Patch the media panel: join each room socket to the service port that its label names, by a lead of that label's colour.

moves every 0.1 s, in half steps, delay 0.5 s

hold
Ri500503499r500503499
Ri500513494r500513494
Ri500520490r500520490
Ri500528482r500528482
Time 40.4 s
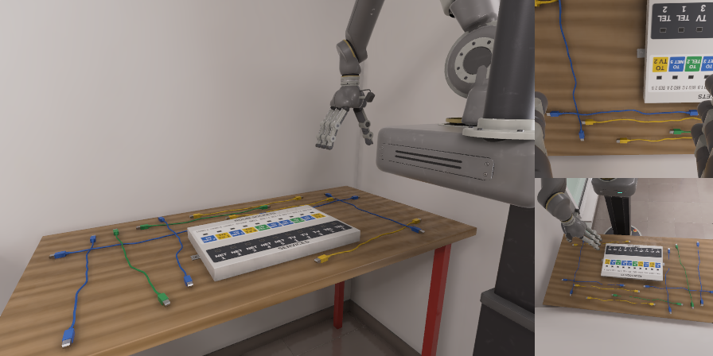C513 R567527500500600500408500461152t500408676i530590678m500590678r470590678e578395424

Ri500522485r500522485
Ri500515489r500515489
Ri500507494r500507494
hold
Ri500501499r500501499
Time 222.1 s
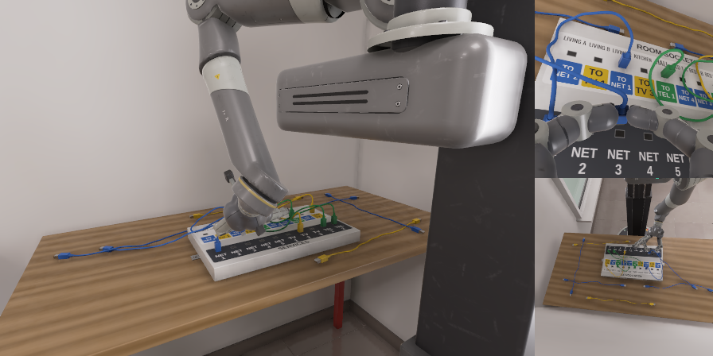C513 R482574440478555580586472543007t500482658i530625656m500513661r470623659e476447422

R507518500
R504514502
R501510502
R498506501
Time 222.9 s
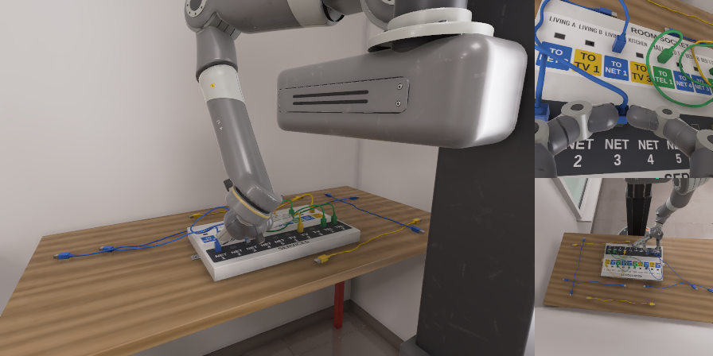C513 R485580439486557581587468537007t500482658i530626656m500513661r470624658e475452422

R511502504490500527500
R515504504490500530500
R512506503492500526500
R507506502495500514500
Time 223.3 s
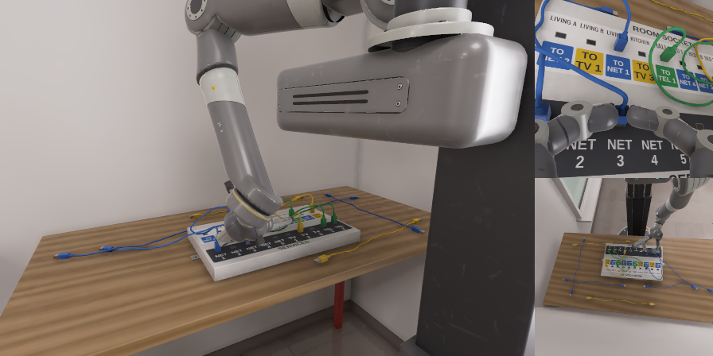C513 R485581439483557580589473538007t500483658i530626656m500513661r470624658e475453422

R503502500498500504500
hold
hold
R501504502500500503500
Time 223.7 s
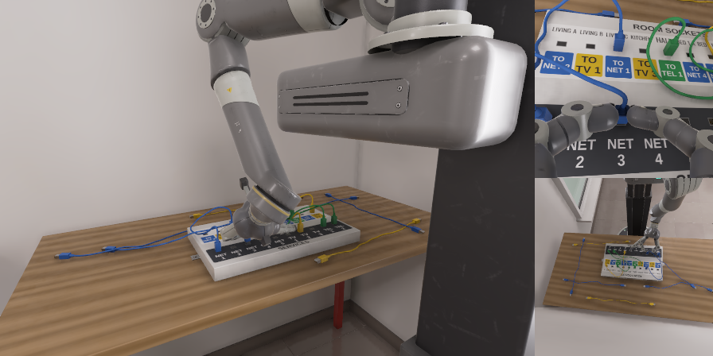C513 R487582440472558576592494539007t500483658i530626656m500513661r470624658e480455428

R502508503498500504500
R501510504
R498512504502500499500
R496512505
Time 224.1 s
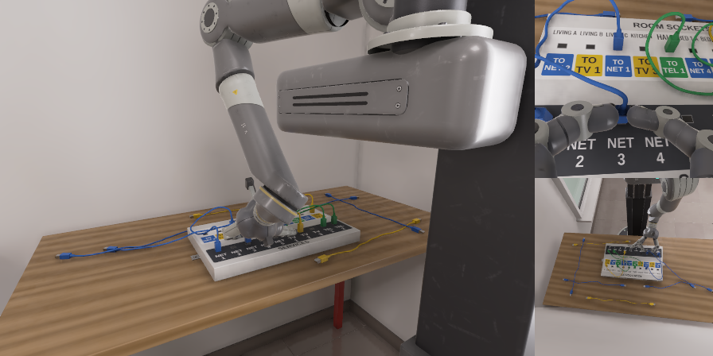C513 R487582440472558576592494539007t500483658i530626656m500513661r470624658e480456429

R498516507r500504496
R499518506
R499518506
R499514506
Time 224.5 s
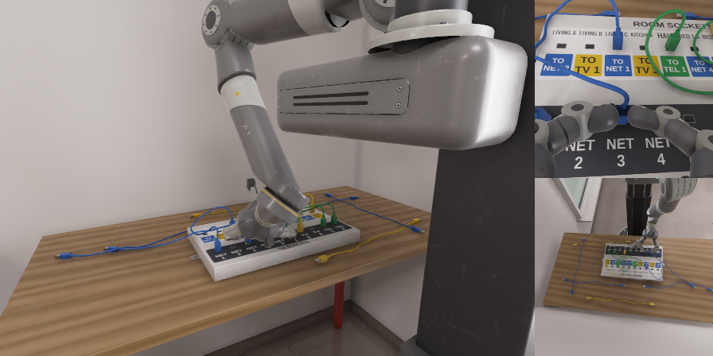C513 R487583441471558576592496539007t500483657i530626656m500514661r470624658e481457429

hold
hold
R500506500t500505497m500492497r500502499
R500502497t500501500m500499500r500501500
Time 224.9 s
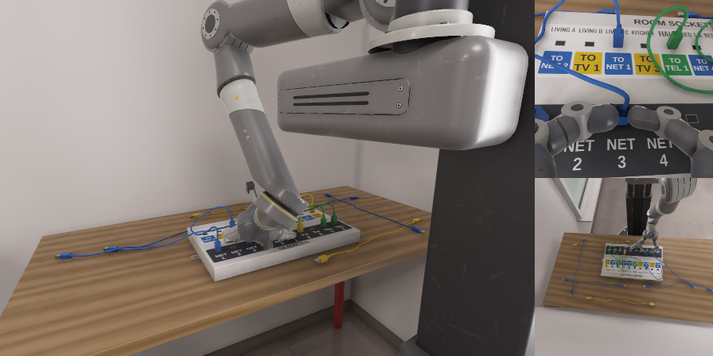C513 R487584441471558576592496539008t500483657i530626656m500514660r470625657e481459429

R500500497t500498500m500501500
Rt500497500m500503500r500499501
R500500500t500495500m500504500
R500498500t500494500m500507500
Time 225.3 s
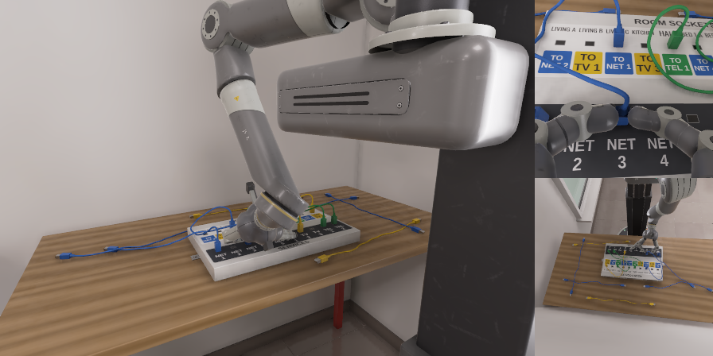C513 R487584441471558576592495539008t500483657i530626656m500514660r470625657e481459429

R502492496t500496500i500499501r500501499
R504488492
hold
Rt500500501
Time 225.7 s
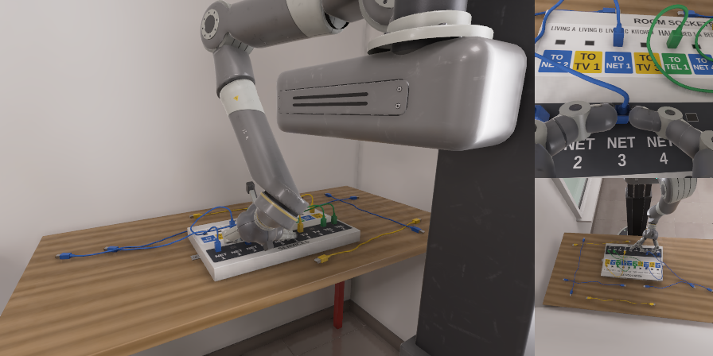C513 R487584440471558576592495539013t500480657i530626656m500516660r470624658e481459429

R500500500
Rr500502498
R499496498
R498482497499502498500
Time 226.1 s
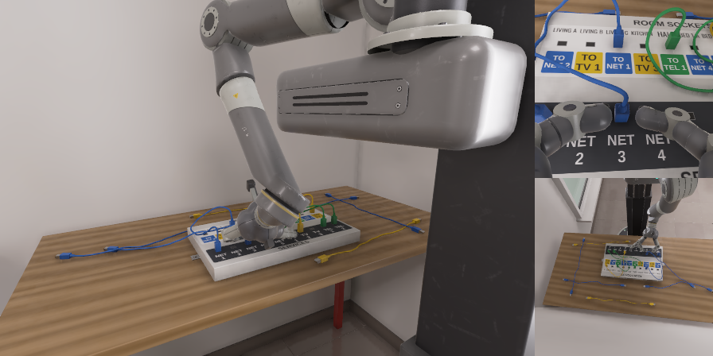C513 R488583439471558576592495539022t500476657i530625656m500522660r470623658e480457429

R492466496497506500500
R468448501491518502500
R442440508485530504500r500503497
R413446520480540507500e537384500
R390456526478548511500e537406500
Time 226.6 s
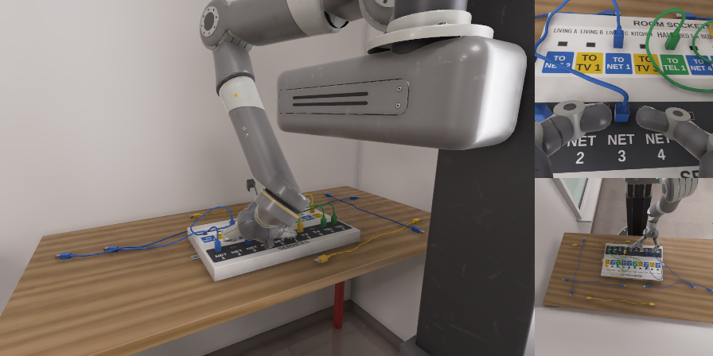C513 R487582439471558576592495539022t500476658i530625656m500522660r470623659e480455429

R375466530477550517500e526440498
R368474530478550521500e516472501
R368482530479552525500e508494504
R371486528479552528500e503510508
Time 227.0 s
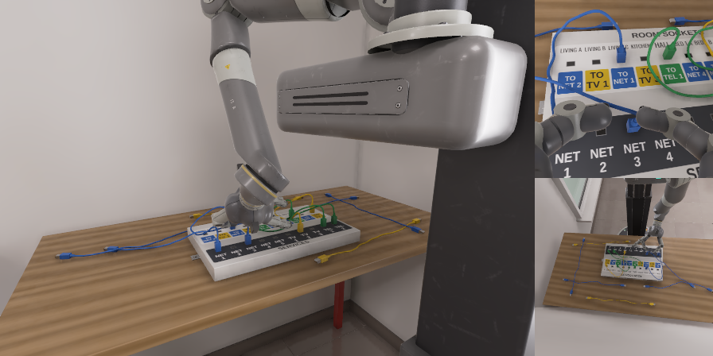C513 R476570441485565575598501519022t500477658i530625656m500522660r470623659e485434428

R375492526478550534500e498524511
R382496522479548538500e500528513
R391500518477548542500e502532516
R401504514475546543500e507532520
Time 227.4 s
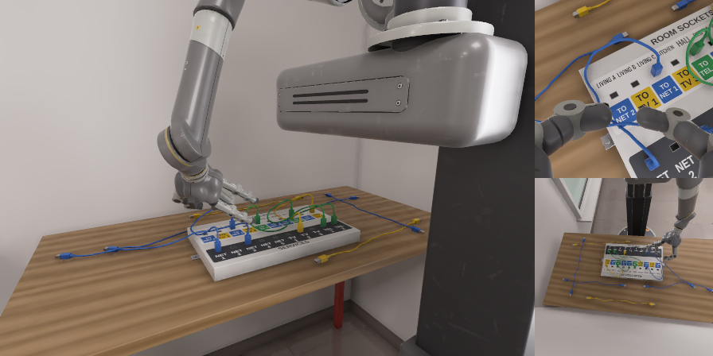C513 R452564446501574567598514483022t500477658i530625656m500522660r470622659e488426428

R411508511472544543500e513534525
R423512507471542544500e520534530
R434516504471540544500e527532533
R443520500469538545500e532534536
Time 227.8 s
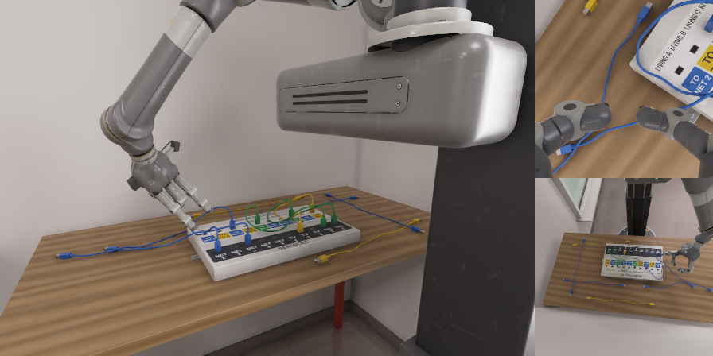C513 R425563451505585552577530444022t500477658i530625656m500522660r470622659e487432430

R453528497464536546500
R464534495462534546500
R471546491461532544500
R479558488458528544500
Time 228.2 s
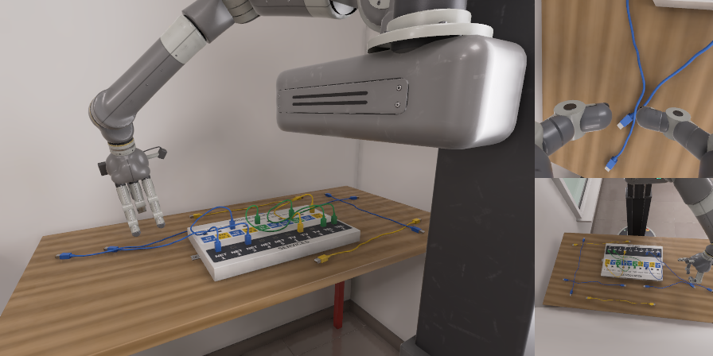C513 R403565453488594531537534413022t500477658i530625656m500522660r470622659e490440435

R489570488461524539500
R499576488468518534500
R504564489481510521500e532578516
R505544494493502508500e516550505
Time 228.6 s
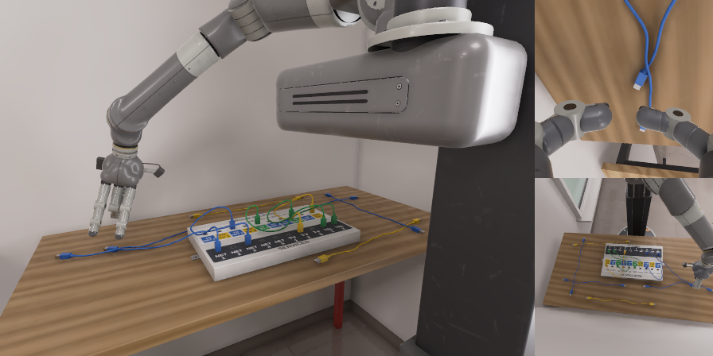C513 R394571452466593514506517402022t500477658i530625656m500522660r470622659e498450444

R502524493e502522499
R502510496
hold
hold
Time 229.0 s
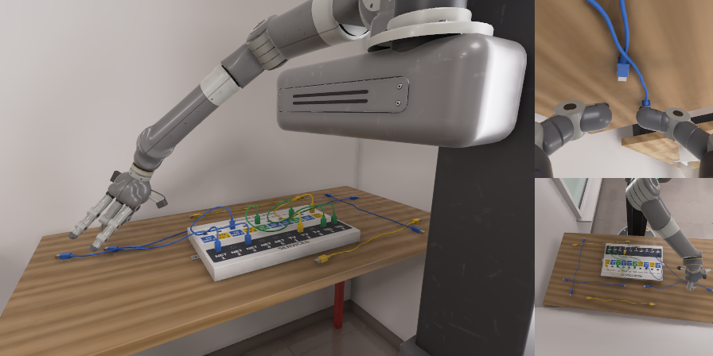C513 R391585450444583499487490401022t500477658i530625656m500522660r470622659e507467449

hold
hold
R503510500500494500500
R506520501500488500500
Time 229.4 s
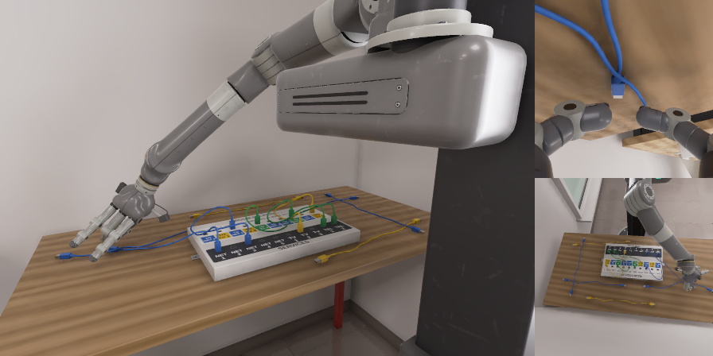C513 R391589449443582498487488401022t500477658i530625656m500522660r470622659e507470449

R506526501500488500500
R504524502500492500500
R502524499
R500522500
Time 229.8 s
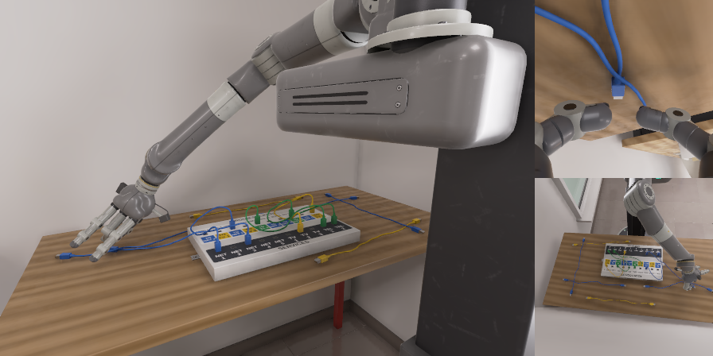C513 R391590449443582497489489401022t500477658i530625656m500522660r470622659e508472449

R499520498
R498514501
R500508500
hold
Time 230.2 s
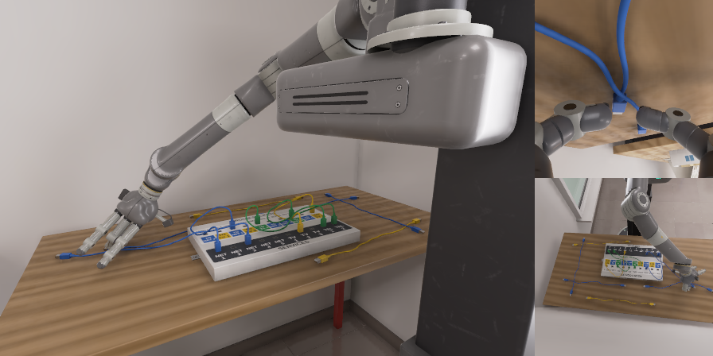C513 R392595449443582493495489401022t500477658i530625656m500522660r470622659e511481449

hold
R499502498t500504500m500495500r500502498
R499500498t500504501
hold
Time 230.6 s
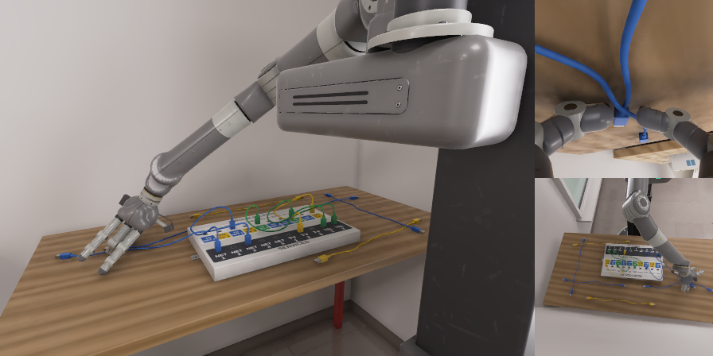C513 R392598449443582493495489401021t500477657i530625656m500522660r470622659e511483448

Rt500503500m500495500r500503497
Rt500503500m500495500
Rt500498500m500495500
Rt500498500m500495500
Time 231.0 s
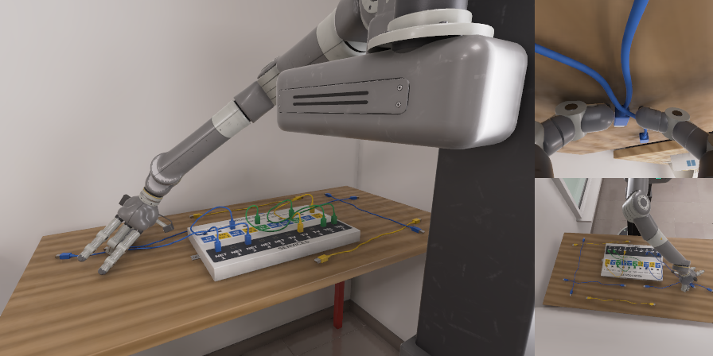C513 R391598449443582493495489401016t500480657i530625656m500519660r470622660e511483448

Rm500494499
Rm500494499
R500500500t500496500m500509499r500505496
R502500499t500496500m500512499
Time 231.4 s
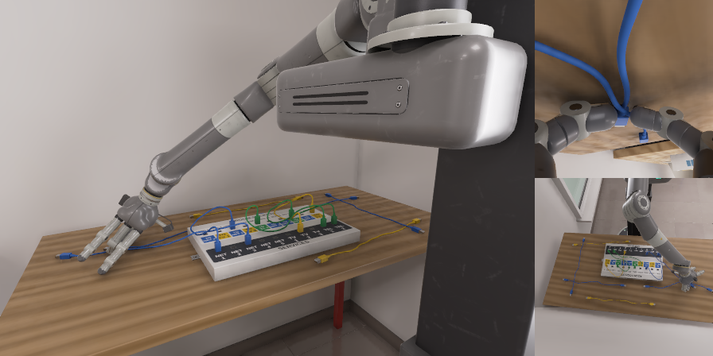C513 R391598449443582493495489401011t500481658i530625656m500515661r470621660e511483448

R500494497t500496500m500513499
R502484499m500505500r500501499
R500474500t500499500m500499500
R501466502
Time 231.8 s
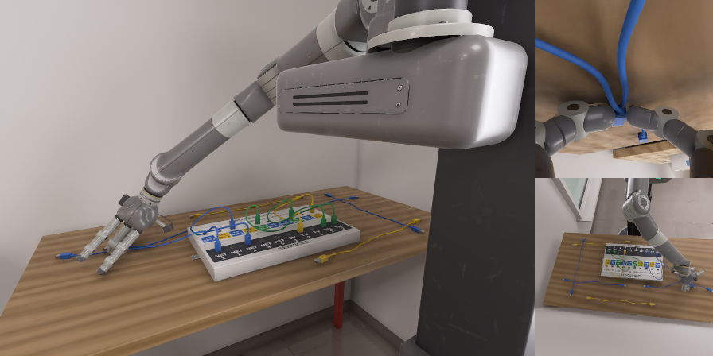C513 R392598449443582493495489401011t500479658i530625656m500513661r470622660e511483448

R500466500t500501500
R500474500
R500486497
hold
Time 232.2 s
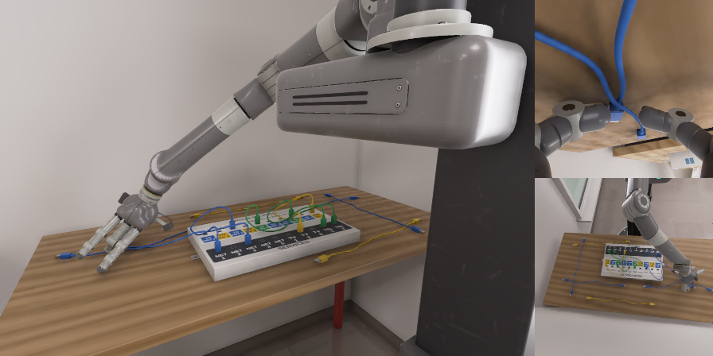C513 R392595449443582493495489401025t500475658i530625656m500524660r470625657e511480449

hold
hold
R491510504500502500500
R482520509500504500500
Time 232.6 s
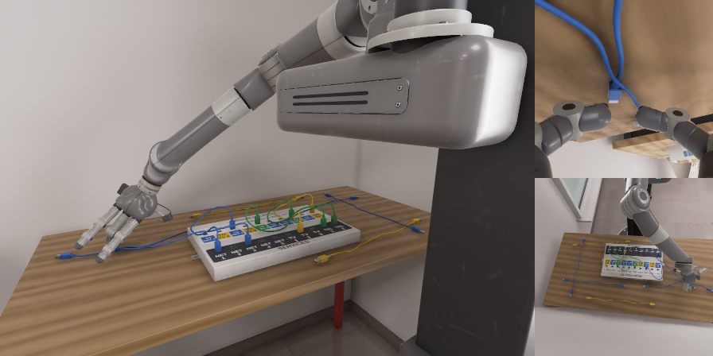C513 R392589449443582493495489401022t500476658i530625656m500522660r470625657e511475450

R482526506
R488524504500502500500
R495522504
R498520501
R500520500
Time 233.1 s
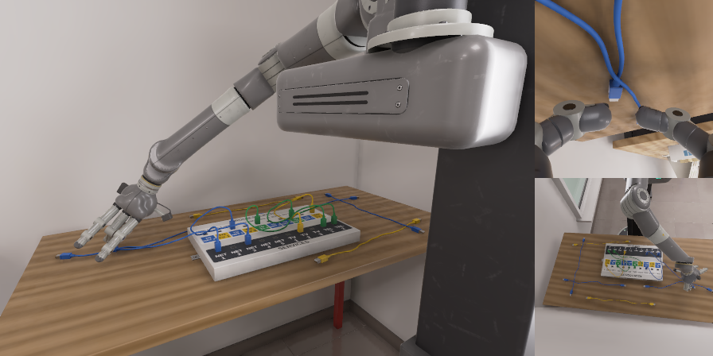C513 R390591449443582494494489401022t500476658i530625656m500522660r470625657e510477449

R500516500
hold
hold
hold
